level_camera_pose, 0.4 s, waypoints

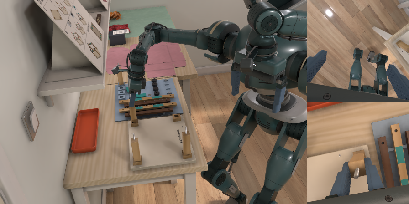R -151 705 1094, -25 97 -2, -10 -1 100, 25. L 225 442 662, 0 100 0, -65 0 76, 110. Base. Camera 840, -4 55 84, 100 8 0
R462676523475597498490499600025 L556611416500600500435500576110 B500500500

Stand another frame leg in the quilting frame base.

R462679523475597498490499600000
